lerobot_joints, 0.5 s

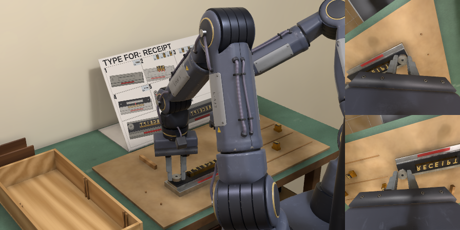R joints 9 39 42 108 -50 63 -111, 412 -81 71, 0 0 -100, 14 99 0, 24. L joints -50 39 -43 111 8 44 155, 410 113 56, -1 0 -100, 53 85 -1, 24. Torso joints 500. Base. Camera -537 820 803, 73 -53 -43, -60 -80 -2
{"right_j1.pos": 8.6, "right_j2.pos": 39.4, "right_j3.pos": 41.8, "right_j4.pos": 108.2, "right_j5.pos": -49.7, "right_j6.pos": 63.3, "right_j7.pos": -111.4, "right_grip.pos": 22, "left_j1.pos": -49.8, "left_j2.pos": 38.5, "left_j3.pos": -42.6, "left_j4.pos": 110.8, "left_j5.pos": 8.3, "left_j6.pos": 44.3, "left_j7.pos": 154.8, "left_grip.pos": 22, "t1.pos": 500.4, "forward.pos": 0.0, "left.pos": 0.0, "turn_left.pos": 0.0}

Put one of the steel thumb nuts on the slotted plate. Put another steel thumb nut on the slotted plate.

{"right_j1.pos": 8.5, "right_j2.pos": 39.8, "right_j3.pos": 41.4, "right_j4.pos": 108.7, "right_j5.pos": -50.2, "right_j6.pos": 62.4, "right_j7.pos": -110.8, "right_grip.pos": 14, "left_j1.pos": -49.7, "left_j2.pos": 38.7, "left_j3.pos": -42.5, "left_j4.pos": 110.8, "left_j5.pos": 8.4, "left_j6.pos": 44.2, "left_j7.pos": 154.7, "left_grip.pos": 14, "t1.pos": 500.2, "forward.pos": -0.1, "left.pos": 0.1, "turn_left.pos": 0.0}
